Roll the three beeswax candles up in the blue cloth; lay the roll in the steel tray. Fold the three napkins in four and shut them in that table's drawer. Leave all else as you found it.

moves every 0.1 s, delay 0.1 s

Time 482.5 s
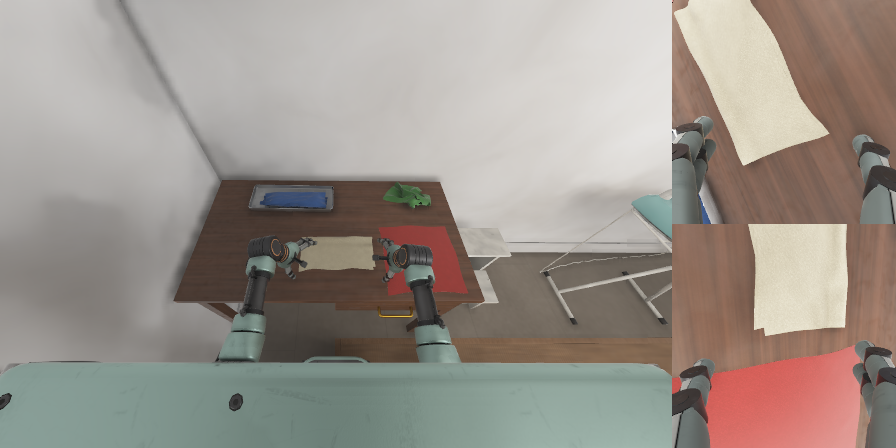C554 R549689346488593536498464593126t500425646i512574647m488574646e561630246 L471689347530592527446539426126t500575645i512426647m488426647e456628252 E500555

R513500509492501497500 L501499512493512507500
R513500509492501497500 L501499511493512507500
R513500508491501497500 L502499511494512507500
R513500508491501498500 L502499511494512507500
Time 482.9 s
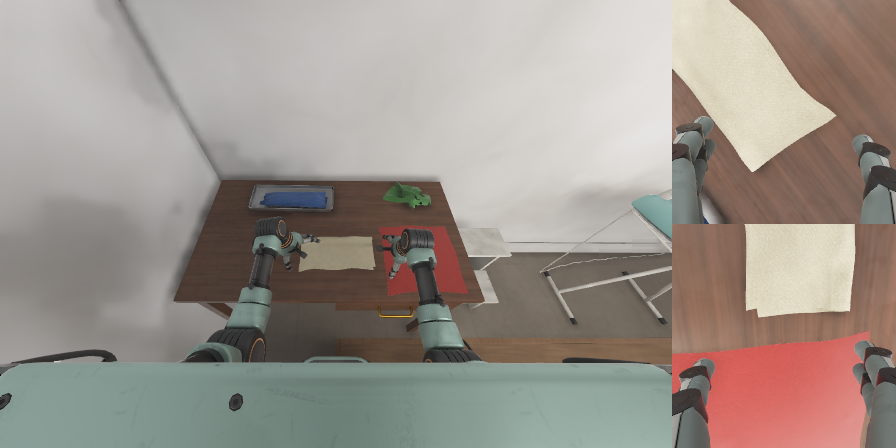C554 R554689350493597523498477597126t500425646i512574647m488574646e563628257 L471689352524596512429526434126t500575645i512426647m488426647e457624266 E500555

R512501508492501498500 L501499510494511507500
R512501508493501497500 L501499510495511507500
R511501507493501497500 L501500509495510506500
R510500507493501498500 L501499508495509506500
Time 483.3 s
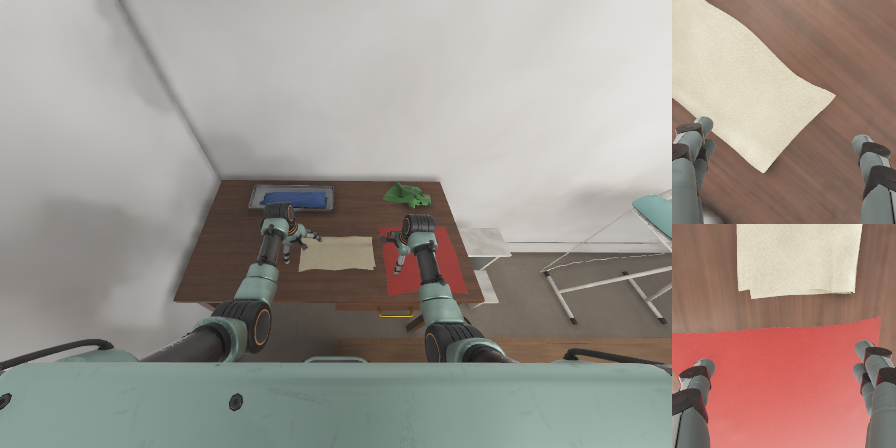C555 R559689353496599513499487599126t500425646i512574647m488574646e565625267 L470688356516599502418514444126t500575645i512426647m488426647e459618278 E500555

R509500506494500498500 L501499507496508505500
R509500505495500498500 L502500507496508504500
R509500505495501499500 L501500506497507504500
R508501504496501499500 L501500505498505504500
